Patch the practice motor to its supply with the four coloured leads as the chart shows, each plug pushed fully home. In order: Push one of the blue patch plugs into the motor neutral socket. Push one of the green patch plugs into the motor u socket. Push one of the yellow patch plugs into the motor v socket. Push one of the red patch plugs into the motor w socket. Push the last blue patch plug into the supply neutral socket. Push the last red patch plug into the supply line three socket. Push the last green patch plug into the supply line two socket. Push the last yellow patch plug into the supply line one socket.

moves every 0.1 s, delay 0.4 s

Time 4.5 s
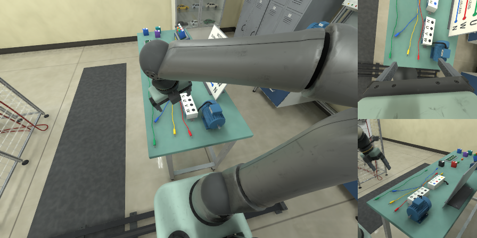C553 R496589339512591539587472541110e567522274

hold
R499500501500503501500
R499500502499507504460
R497501505498514508460
R495502508496522511460
R493503510495529513460
R493502512494533514460
R493502512493535514487
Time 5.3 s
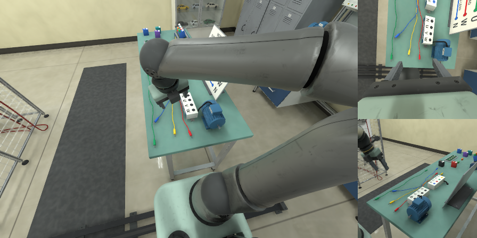C553 R495589340510593536592478531070e566521273

R492502512493536513500e476493501
R493502512492536512500
R493502512492536511500
R492502511491536509500
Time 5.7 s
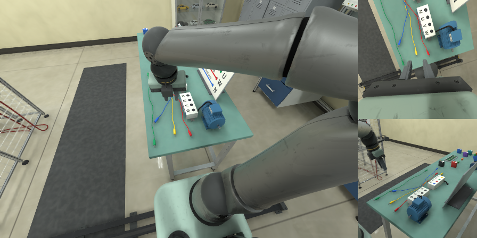C553 R492590346504597522597501477024e555518271

R492502511490536507500
R492502512490536506500
R493502512490536505500
R493502512489536504500
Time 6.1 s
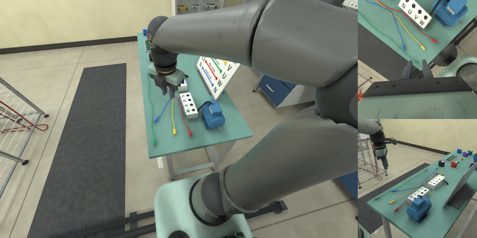C553 R489591350498599510574508434024e542515272

R492502512488536503500
R493501511488535501500
R494501510488532500500e459510514
R495501508490525500500
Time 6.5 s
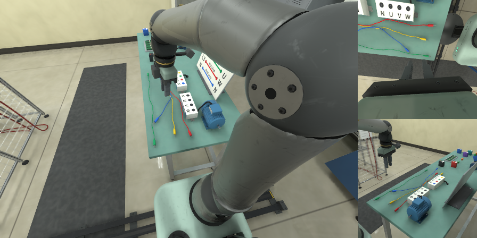C553 R485592356491599495520497402024e522515275

R496501506494516500500
R499500503497509500500
hold
hold
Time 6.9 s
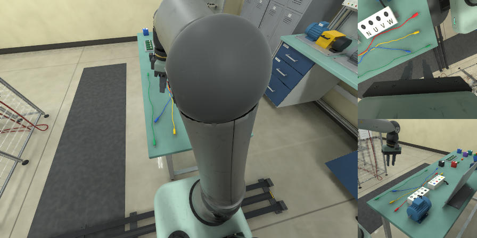C553 R483592360487598484480482404024e505519281

hold
R499500501499503499500
R498500503496508499500
R496500506493516498500
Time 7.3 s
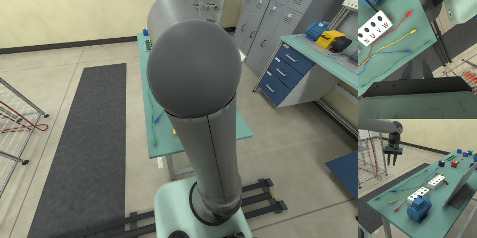C553 R482592361485597483473479406024e503519283

R495500508490523497500
R494501510487529495500e472517523
R493505512485532494500e470521527
R492515512484532493500e471524530
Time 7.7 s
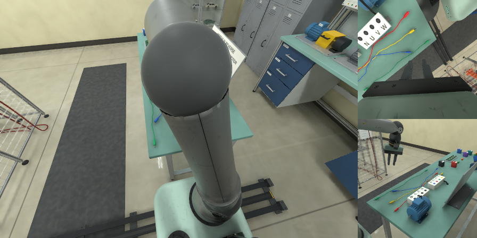C553 R481592362485597479460475412024e499521285

R493526512484531492500e474527531
R493538513484531490500e474531533
R493546512483531489500e478534534
R492549512483531488500e487531535
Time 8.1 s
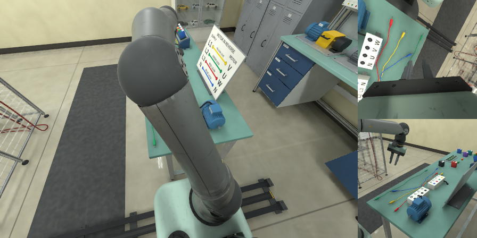C553 R478596368480591465420464452024e487530297

R493549512483530487500e495529535
R494549512483528486500e498530535
R494549511484525487500e502529533
R495546508488520489500e500527527
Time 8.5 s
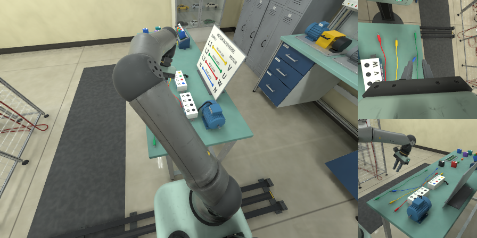C553 R475613372476585454404472497024e478544312

R496541506492514492500e496527520
R497530503496507496500
R499519502499503499500
R501508500500501500500
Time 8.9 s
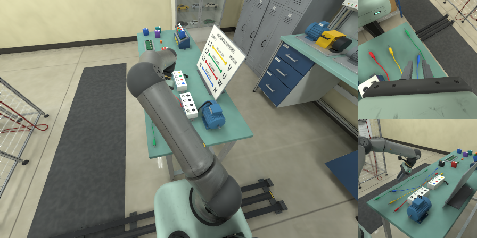C553 R473635377473578444407495537024e478557326

hold
hold
hold
R497503495
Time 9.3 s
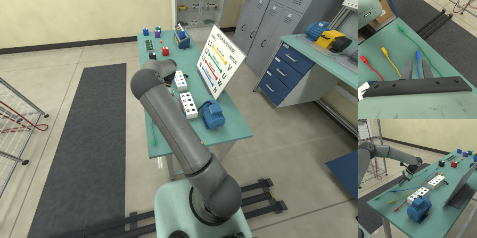C553 R472644378472576442410500544024e477563330

R494507488500501500500
R490516481500502500500
R489525477500502499500
R491526482500502499500e487505492
R495522490e491508497
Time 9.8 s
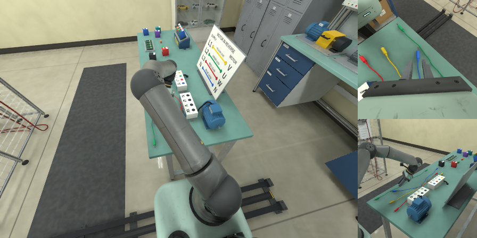C553 R471646375471577442410500544024e476562328

R498514496e496506501
R499507499e498503501
hold
hold
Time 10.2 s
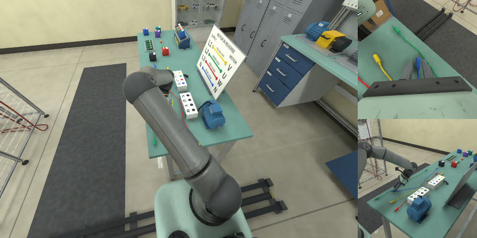C553 R467655368470577443411500547024e471564325

R501501500500500500476
hold
hold
R500501500
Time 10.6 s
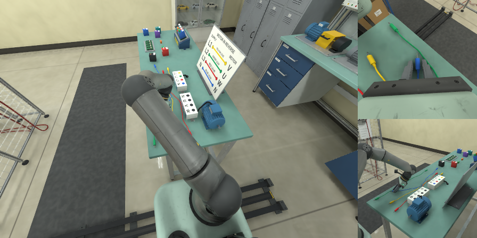C553 R467658368470577443411500546024e471565326

hold
hold
R500493500
R500484500
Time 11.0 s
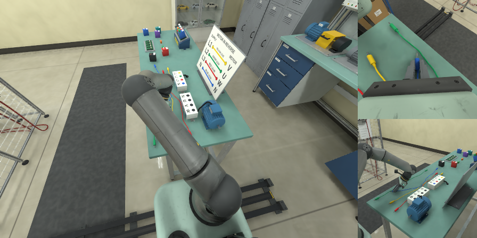C553 R467658368470577443411500547012e471565326

R501470499
R504461496e506478486
R511464488
R520475478
R529487470
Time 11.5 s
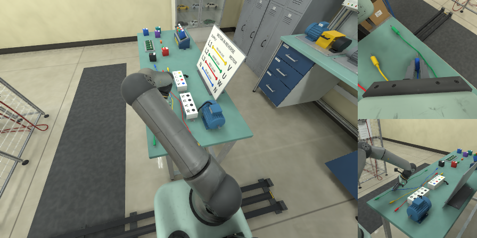C553 R467649367470577443412500547012e472560324

R535496463e508477481
R538500460500500499500e508479481
R538499461502500498500e511477479
R539494462505500495500e514471469
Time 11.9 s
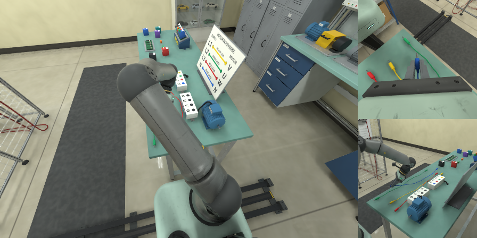C553 R477639357470577444412500547012e476548316

R539487464509500491500e518466456
R534481475515500486500e521463443
R528478491519501482500e531463438
R520486515522502481500e524477454
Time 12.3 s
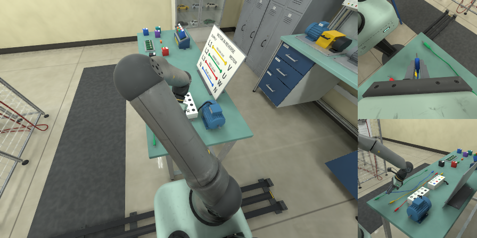C553 R494637339473581448412501548012e481537305

R514495538524502481500
R509500556524502482500
R509500565525503482500
R510499569526503482500
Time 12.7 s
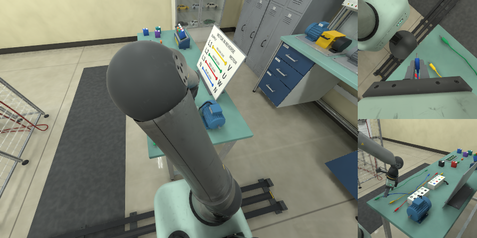C553 R504631338492595471414508551012e491523282

R508497570527502483500e457531510
R508497570527502484500e457536513
R508497569527502485500e460540516
R508496567527501486500
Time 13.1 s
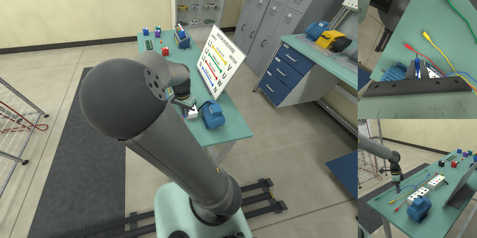C553 R509630367521597510420511558012e478531282

R507496563526501486500
R505500552521501489500
R503507538516500492500
R502517523510500495500
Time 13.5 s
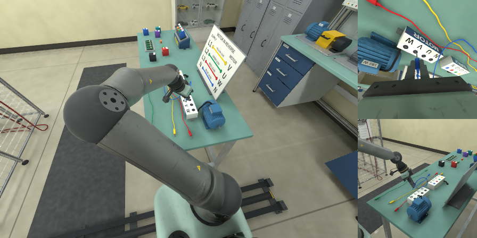C553 R513629396542579544423505564012e461547290

R500525511505499498500
R500522504
R500515501
R499508500500500500500
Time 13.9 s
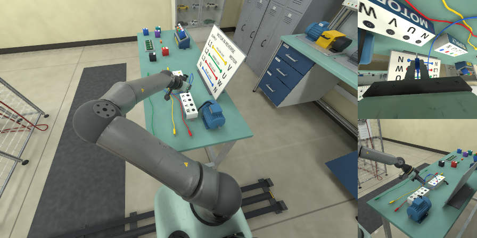C553 R515634410550565558424501565012e453563297

hold
hold
hold
hold
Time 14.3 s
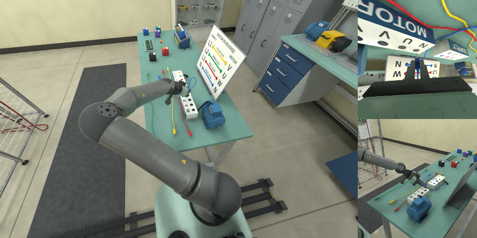C553 R515639410550564559424500565012e452566300

hold
hold
hold
hold
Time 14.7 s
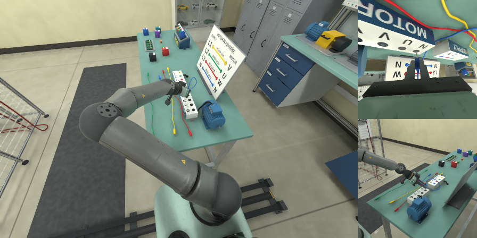C553 R515639410550564559424500565012e452566300

R501502500
R501505500
R500506500
R500506499
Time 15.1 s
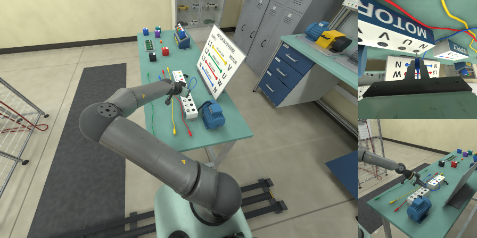C553 R515639410550564559424500565012e452566300

R500504499
hold
hold
R500505500
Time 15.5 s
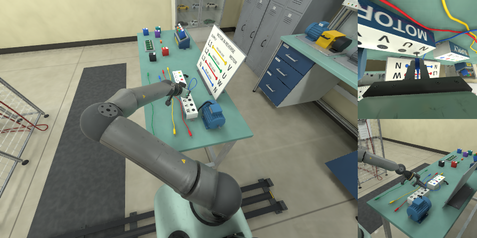C553 R515642410550564559424500565012e452567300

R500509500
R500512500
R500511500
R500512500
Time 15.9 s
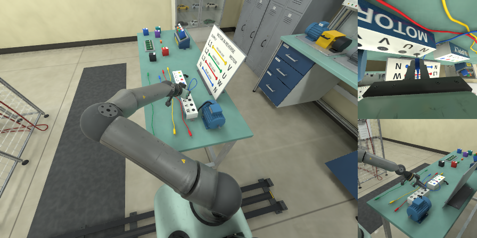C553 R515643410550564559424500565012e451568301

R500511500
R500508500
R500507500
R500504500
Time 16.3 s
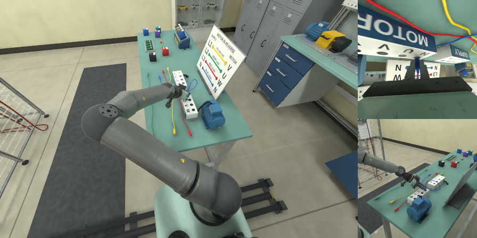C553 R515645410550563559424500565012e451570301

R500500500
R500499500
hold
hold
R500499500500500500510
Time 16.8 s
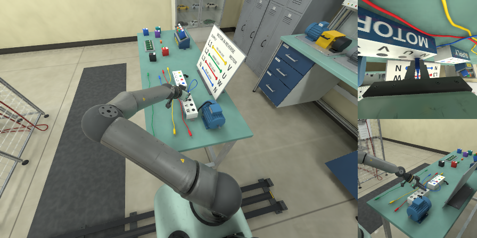C553 R515645410550563559424500565012e451569301

hold
hold
hold
hold
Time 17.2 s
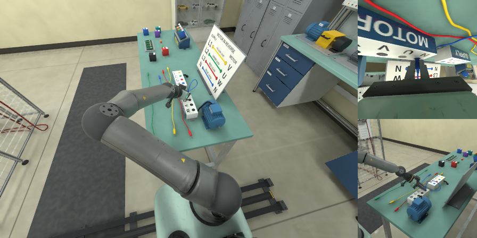C553 R515645410550564559424500565013e451568302

hold
R496495495
R492489491
R489481487
R489474486
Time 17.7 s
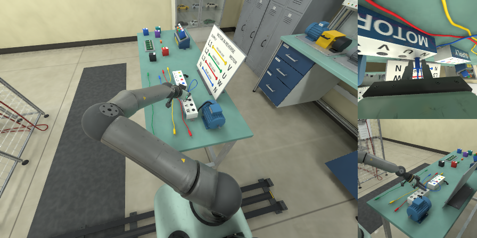C553 R515644410550564559424500565022e451568301

R491468488499500499500
R492468490496500499500
R489478485489499498500
R484491476482497498506
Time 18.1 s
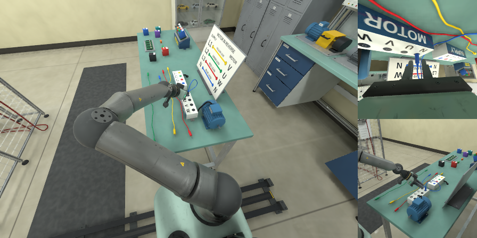C553 R510635404550564559424500565022e450566293

R478500468475495498500e507485491
R474504462469494498500e510483496
R471504459465492500500e515480502
R472503458464491502500
